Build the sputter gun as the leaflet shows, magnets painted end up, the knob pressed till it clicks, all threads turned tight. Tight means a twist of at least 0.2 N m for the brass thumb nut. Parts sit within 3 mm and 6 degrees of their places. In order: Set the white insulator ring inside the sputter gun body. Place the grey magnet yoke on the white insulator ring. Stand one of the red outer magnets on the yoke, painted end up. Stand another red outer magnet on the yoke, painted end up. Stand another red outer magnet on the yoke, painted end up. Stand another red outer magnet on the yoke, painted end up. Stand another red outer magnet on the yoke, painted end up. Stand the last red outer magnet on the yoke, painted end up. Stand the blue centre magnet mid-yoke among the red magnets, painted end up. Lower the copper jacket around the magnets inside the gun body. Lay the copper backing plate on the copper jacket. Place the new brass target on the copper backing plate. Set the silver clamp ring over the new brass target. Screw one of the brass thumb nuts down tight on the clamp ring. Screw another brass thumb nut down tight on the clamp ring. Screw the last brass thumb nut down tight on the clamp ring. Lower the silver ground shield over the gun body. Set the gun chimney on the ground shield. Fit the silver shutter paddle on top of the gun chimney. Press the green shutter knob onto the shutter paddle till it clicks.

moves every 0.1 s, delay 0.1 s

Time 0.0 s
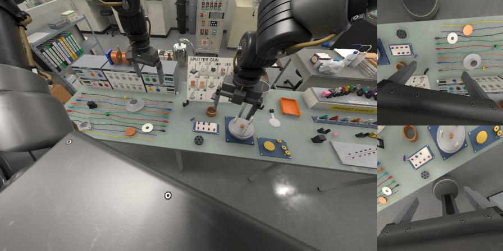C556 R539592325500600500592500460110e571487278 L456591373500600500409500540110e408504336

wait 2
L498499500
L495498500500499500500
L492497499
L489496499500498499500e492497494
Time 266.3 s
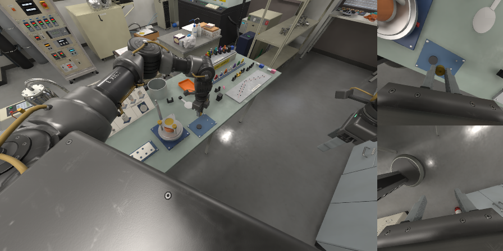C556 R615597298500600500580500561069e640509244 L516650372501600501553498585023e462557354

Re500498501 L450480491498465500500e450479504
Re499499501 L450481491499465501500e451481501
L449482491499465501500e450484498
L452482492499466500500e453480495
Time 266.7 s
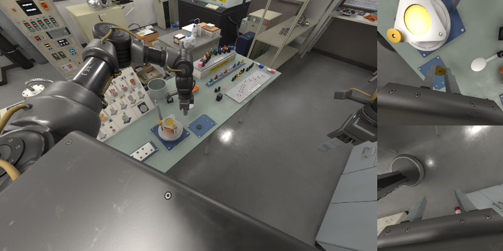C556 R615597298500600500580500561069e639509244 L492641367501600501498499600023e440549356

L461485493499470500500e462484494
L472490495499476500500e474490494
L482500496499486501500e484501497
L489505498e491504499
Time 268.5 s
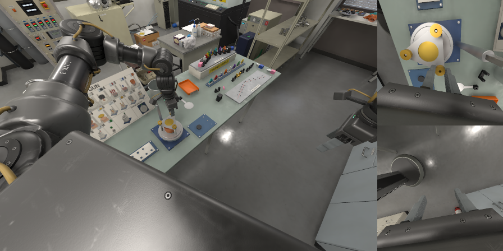C556 R615598298500600500580500561069e639510245 L475641364500600500458500591023e421546354

L500505500
L500504500
hold
hold
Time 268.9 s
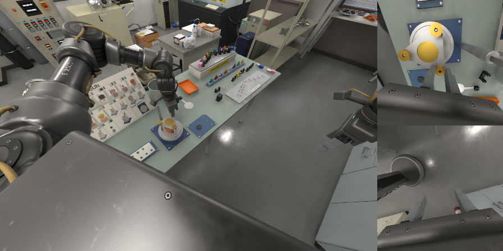C556 R615598298500600500580500561069e639510245 L475642364500600500458500591023e421547354

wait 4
L500501500500511500500
L500501500500525500500
L500501500501540500500
L500501501501551500500e503494500
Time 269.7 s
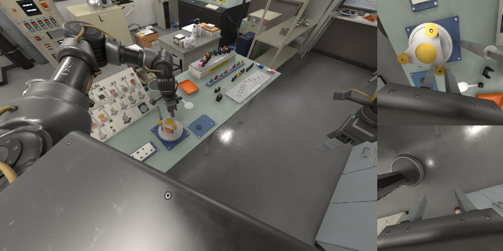C556 R615598298500600500580500561069e640510245 L475642364500600500473500596023e421547354

L500501501500557500500
L500501501501559500500e504491500
L500501501501559500500
L500501501501558500500
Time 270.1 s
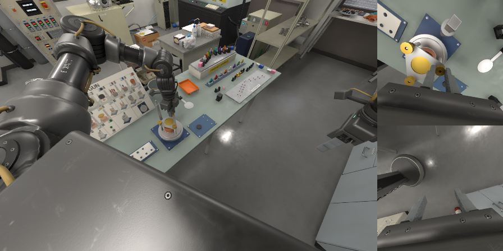C556 R615597298500600500580500561069e639509245 L475642365501600500539500592023e422544354

L500501501501557500500
L501501501501557500500e506490500
L501501501501557500500
L501501501501557500500e503497500
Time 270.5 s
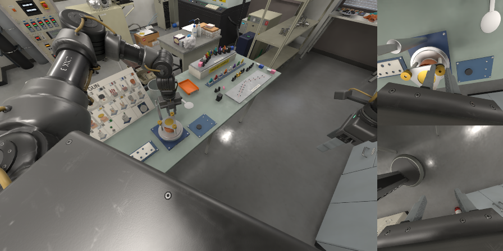C556 R615597298500600500580500561069e639509245 L475642365501600500598499522023e424540354

L501501500501557500500e498503500
L501501500501558500500
L501501500500558500500
L501501500500558500500e500502501
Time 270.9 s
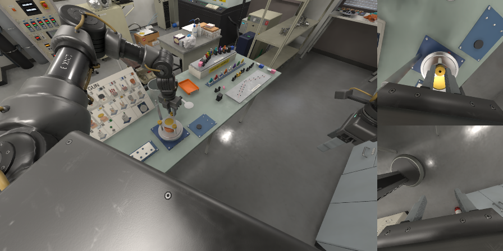C556 R615597298500600500580500561069e639509244 L475642365500600500588500452023e425539354

L501501500501557500500
L501501500501556500500
L501501499501557500500e499503500
L501501499501557500500
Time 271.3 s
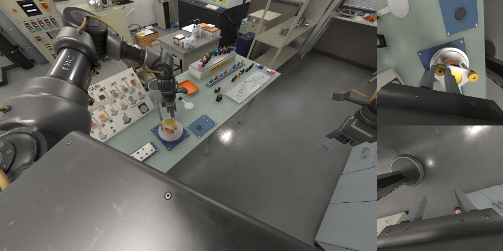C556 R615598298500600500580500561069e640510245 L476643365501600500522500403023e425540354

L500501499500558500500
L500501499500556500500e501499500
L500501499500546500500e498504500
L500500499500533500500
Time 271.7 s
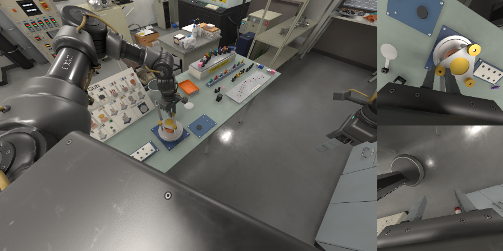C556 R615598298500600500580500561069e640510245 L475643364500600500436500424023e425540354

L500500499500518500500
L501500499500507500500
hold
hold
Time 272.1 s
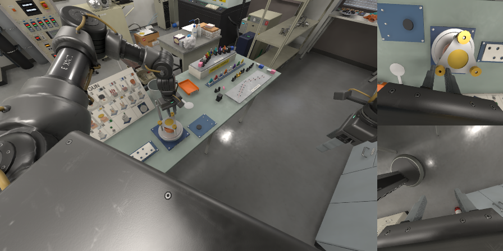C556 R615598298500600500580500561069e640509245 L475643364500600500415500447023e425540354

L501501499500497500510
L500501499500492500509
L500501499500484500500
L500500500500475500500
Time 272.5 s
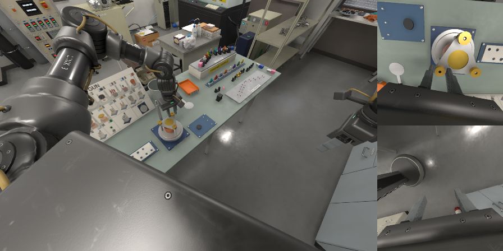C556 R615598298500600500580500561069e640510245 L475643364500600500418500443033e425540354

L500500501500462500500
L500499501500452500500
L500499500500447499500
L500500499500446500500
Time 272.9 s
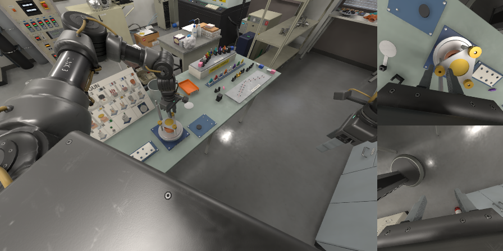C556 R615598298500600500580500561069e639510245 L475643364500600500456500410032e424543354

L500500499500445500500e499506500
L500500500500445500500
L500500500500446500500
L499500500500445500500
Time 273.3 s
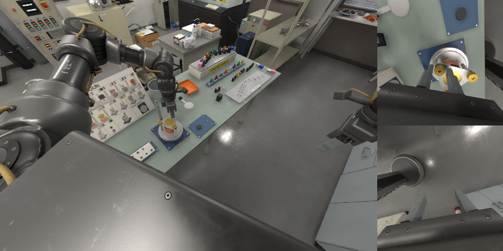C556 R615598298500600500580500561069e639510245 L476643364500600500534500406032e422546354

L500500500500445500500e499504500
L500500500500445499500
L500500500500445499500
L500500500499446500500
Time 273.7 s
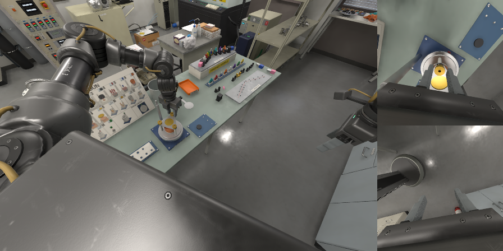C556 R615597298500600500580500561069e639509245 L476642364501600501591500459032e421548354

L500500500499446500500
Re500500501 L500500500500445500500e501498500
Re500500501 L500500499500446500500e503493500
L501499499500446500500
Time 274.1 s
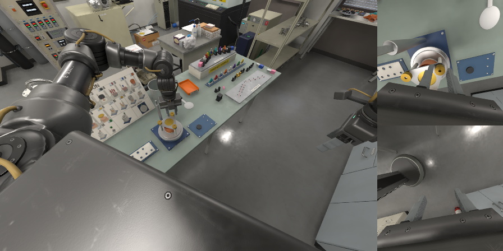C556 R615597298500600500580500561069e640510245 L475643364501600500593499536032e420550354

L500500500499445500500
Re500500500 L499500500499445500500e500499500
L499500500500445500500e502494500
L500500500500445500500
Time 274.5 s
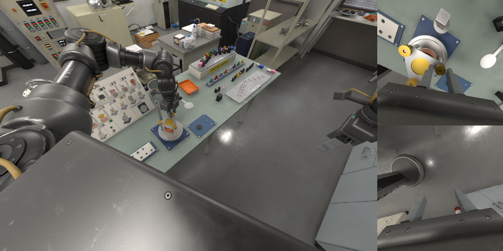C556 R615598298500600500580500561069e639510245 L475643364500600500540500592032e420550354

L501500500500445500500
L500500500500445500500e500499500
Re499501499 L500500500500445499500e501493500
L500499500500447499500
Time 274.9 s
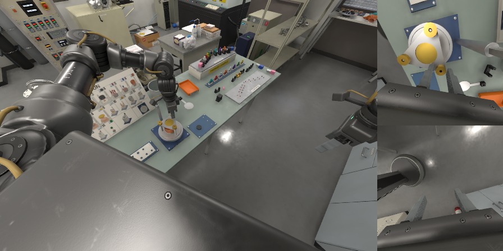C556 R615598298500600500580500561069e640510245 L475644364500600500462500593032e421551354

L500499499499456500500
L499500499499468500480
L500502501500480500500
L500503501500489500500
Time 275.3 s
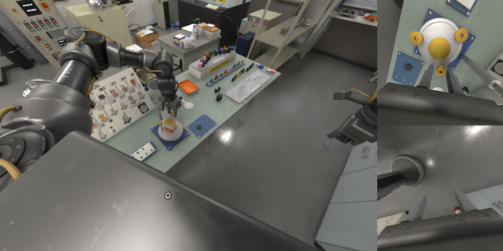C556 R615598298500600500580500561069e639510245 L475643364500600500417500555032e420551354

L501503500500495500500
L501503500500501500500
L501503501500512500500
L501503500500524500500e502495501
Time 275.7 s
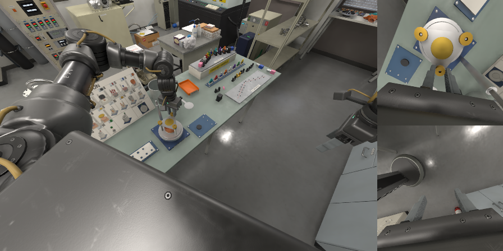C556 R615598298500600500580500561069e640510245 L475643365500600500410500543023e421551354

L501503500500539500500
L501503500500551500500
L501503500500556500500
L501503500500557500500e502493501
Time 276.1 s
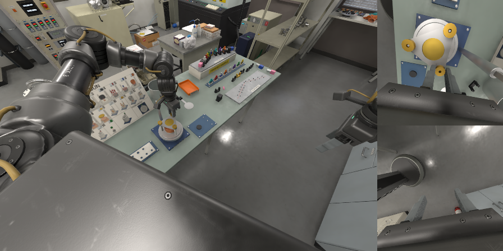C556 R615598298500600500580500561069e640510245 L475643365500600500434500575023e421549354

L501503500500557500500
L501503500501558500500
L502503500501558500500
L502502500500557500500e505493500
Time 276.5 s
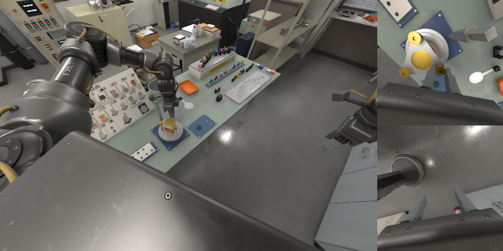C556 R615599298500600500580500561069e640510245 L475644365500600500508500600023e422547354

L501502500500557500500
L501502499501557500500
L501502499500557500500e505493501
L501502499500557500500
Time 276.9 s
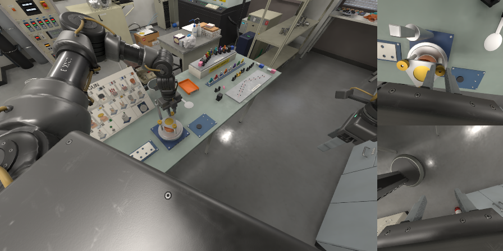C556 R615596298500600500580500561069e639509244 L475642365500600500584500554023e423542354

L501502499500558500500
L501502499500558500500
L501502499500557500500e500501500
L501502499500556500500
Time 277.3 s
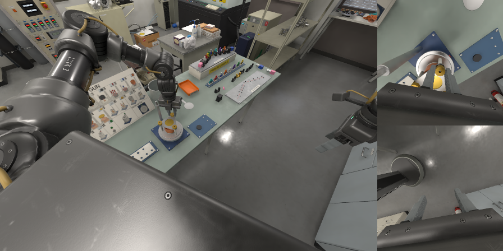C556 R615599298500600500580500561069e640510245 L475644365500600500597500475023e425542354

L501502499500557500500
L500502499500557500500e500502500
L500502499501557500500
L500502500501558500500
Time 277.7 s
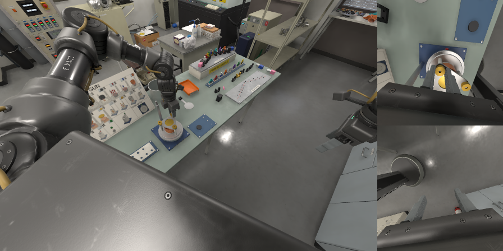C556 R615598298500600500580500561069e640510245 L476644365500600500558500419023e425541354

L500502500500558500500e500500500
L500502500500557500500e498503500
L500502500500556500500
L500502500501555500500
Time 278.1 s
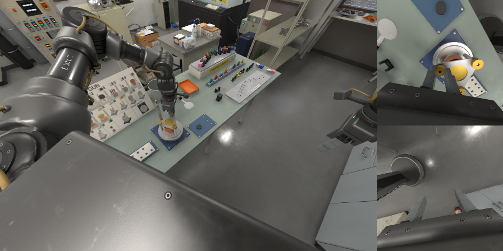C556 R615597298500600500580500561069e639509245 L475643365501600500470500404023e425540354

L500502500501546500500
L500502500500533500500
L500502500500519500500
hold
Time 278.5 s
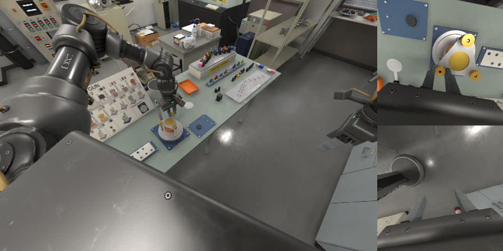C556 R615597298500600500580500561069e639509245 L475643365501600500422501438023e425539354

hold
hold
L500500500500500500500
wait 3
L500501500500498500510
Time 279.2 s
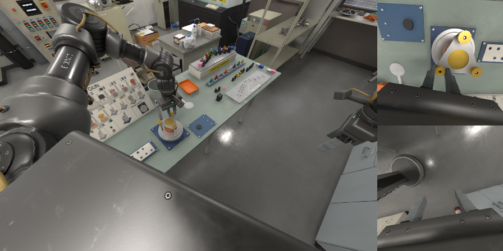C556 R615597298500600500580500561069e639509245 L475643364501600500415501447023e425539354

L500501500500494500509
L500502500500485500500
L500501501500475500500
L501500501500462500500
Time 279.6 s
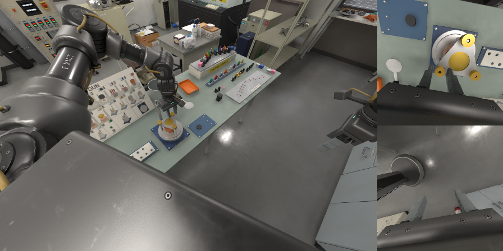C556 R615597298500600500580500561069e639509245 L475643364500600500425500434032e425539354

L500500500500452500500
L500500499500447500500
L500500500500445500500e497505500
L500500500500445500500
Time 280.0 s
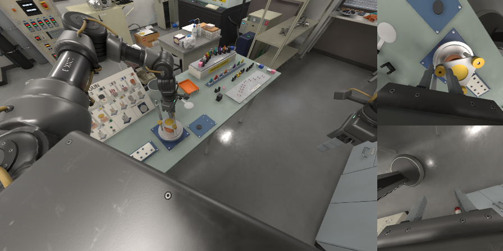C556 R615597298500600500580500561069e639509245 L476643364500600500484500401032e424543354

L500500500500445500500
L500500500500445499500
L500500500500446499500e496504500
L499500499499445500500
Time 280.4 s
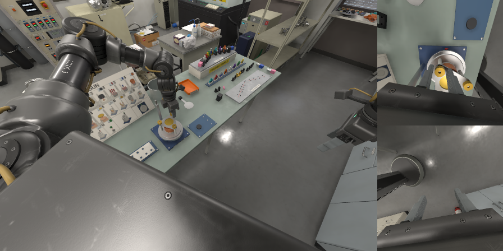C556 R615597298500600500580500561069e639509244 L475643365501600501560500420032e422545354

L500500500499445500500
L500501500500445500500
L500499500500445500500
L500499499500446500500e498504500
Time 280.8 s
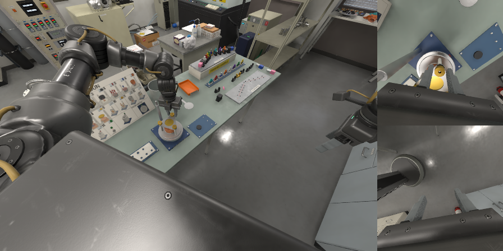C556 R615598298500600500580500561069e640510245 L475644365501600500599500487032e421549354

L500500500500445500500
L500500500500445500500
L500500500500445500500e499504500
L500500500499445500500e501495501
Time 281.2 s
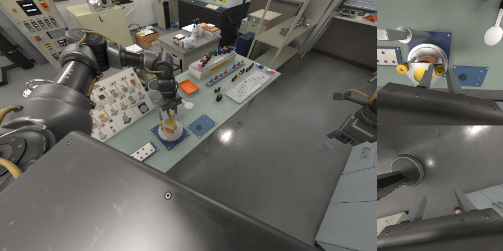C556 R615598298500600500580500561069e640510245 L475644364500600501584499554032e421551354

L500500500499445500500
L500500500500446500500
L500500499500446500500e499502500
L500500500500445500500e501495501
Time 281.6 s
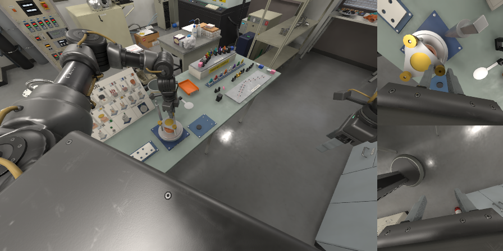C556 R615598298500600500580500561069e639510245 L475644364500600500511500599032e421551354

L500499500500445500500
L500499500500446500500e499502500
L500500500500447499500
L500500500500456499500
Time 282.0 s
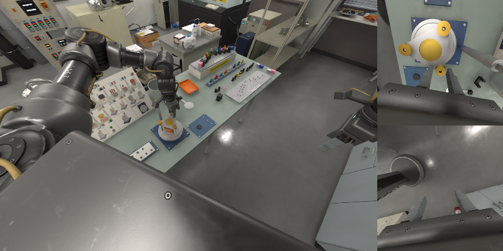C556 R615597298500600500580500561069e639509245 L475643365500600501437500578032e421550354

L500500499499467500480
L499501500499480500500e500501500
L500502500500489500500
hold
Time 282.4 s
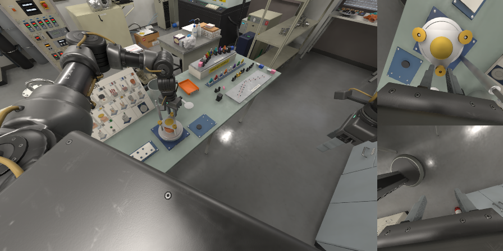C556 R615597298500600500580500561069e639510245 L475644365500600500411500545024e420553354

L500502500500501500500
L500502500500511500500
L500502500500523500500
L500502500500539500500
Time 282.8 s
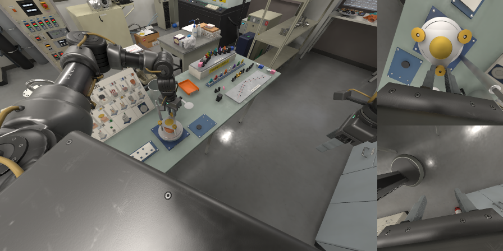C556 R615598298500600500580500561069e639510245 L475644365500600500412500548023e420553354

L500502500500551500500e502493501
L500502500500556500500
L500502500501557500500
L500501500501557500500
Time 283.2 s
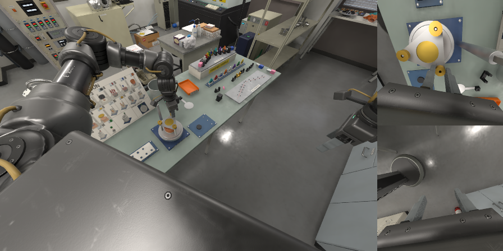C556 R615598298500600500580500561069e639510245 L475644365501600500468500595023e421550354

L500501500501557500500e504493500
L500501500501557500500
L500501500501557500500
L500501500501556500500e505493500
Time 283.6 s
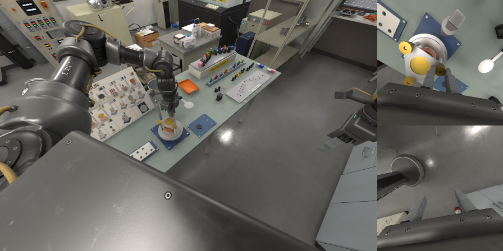C556 R615597298500600500580500561069e639509245 L475643365501600500548500588023e421547354

L500501500501556500500
L500501500501555500500
L500501501501556500500e505492501
L501501501501556500500
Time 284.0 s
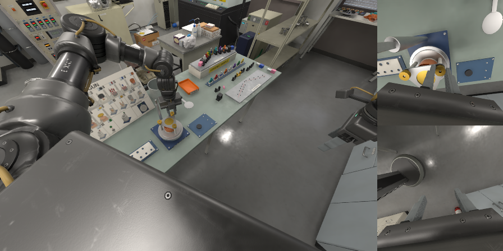C556 R615596298500600500580500561069e639509244 L475642364500600500594500535023e423544354

L501501501501556500500
L501501501501556500500
L501501501500556500500
L501501500500556500500e501499500
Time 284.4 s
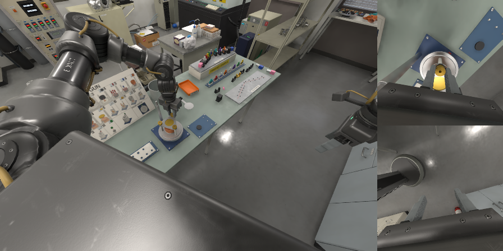C556 R615599298500600500580500561069e640510245 L475645365500600500585500447023e425543355

L501501500501556500500
L501501500501556500500
L501501500500556500500e500502500
L501501500500556500500
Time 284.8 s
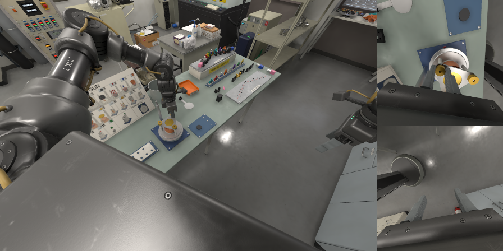C556 R615598298500600500580500561069e640510245 L475644364500600500520500402023e425541354

L501501500500556500500
L501501500501556500500e500501500
L501501500501554500500
L501501500500545500500
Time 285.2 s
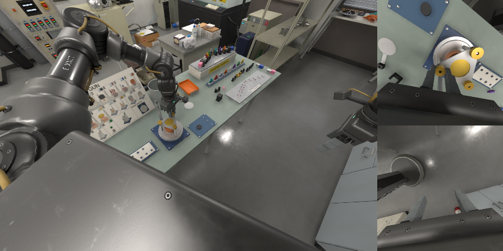C556 R615598298500600500580500561069e640509245 L475644365500600500442500418023e425541354

L501501500500533500500
L501501500500518500500
hold
hold
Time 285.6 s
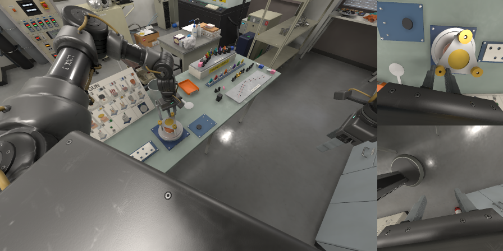C556 R615597298500600500580500561069e640509245 L475644365500600500415500447023e426540354

L500500500500500500500
hold
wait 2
L501500500500496500510
L501501500500492500509
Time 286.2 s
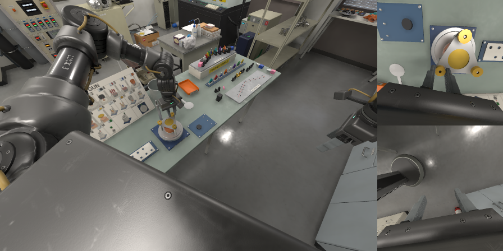C556 R615597298500600500580500561069e639509245 L475644365500600500415500447023e425540354

L501501500500485500500
L501501500500475500500
L500500500500462500500
L500500499500451499500
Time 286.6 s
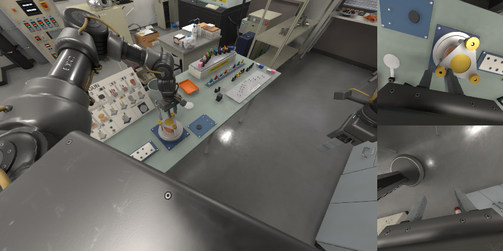C556 R615598298500600500580500561069e639509245 L475644365500600500433500426032e425541354

L499500499500446499500
L499500500500446500500e497505500
L500499500500445500500
L501499500499445500500
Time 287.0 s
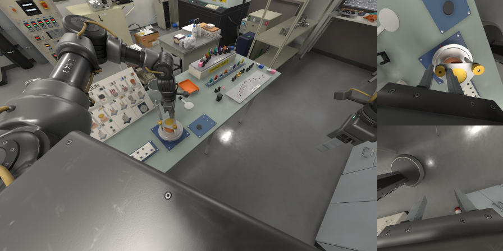C556 R615597298500600500580500561069e640509245 L476644365500600501504501400032e423544354

L501500500499445500500
L499501500500446500500e497505500
L499500500500445500500
L499500500500445500500
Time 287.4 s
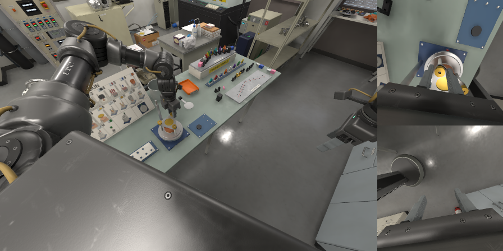C556 R615597298500600500580500561069e639509244 L475644365500600500574500433032e422547354

L500500499500445500500
L501500500500446500500
Re500500500 L501500500500445500500e499504500
L500500500500445500500
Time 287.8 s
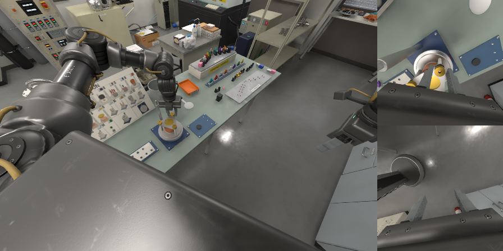C556 R615598298500600500580500561069e639509245 L475644364500600500600500506032e421550354

Re500500500 L500500500500445500500e499502500
L499500500500446500500e500496501
L500499500500446499500
L500500499499446499500
